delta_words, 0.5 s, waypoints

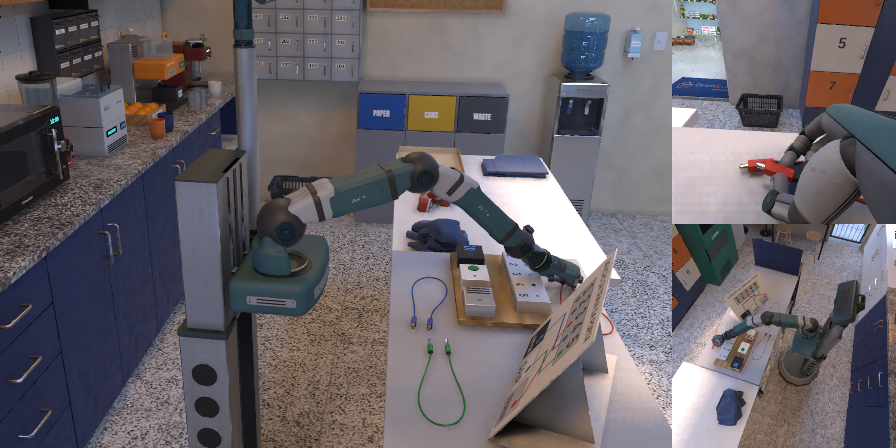R 638 844 1644, 26 80 55, 91 -2 -40, 1, tips 18 34 106, 19 56 108, 7 44 67. Base. Camera 855, 0 38 93, 100 -1 0

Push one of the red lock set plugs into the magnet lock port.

R left 11 up 76 near 8 tipnear 13 ccw 10 tipright 5 close 1t501509495i502491495m500501496 B500500500
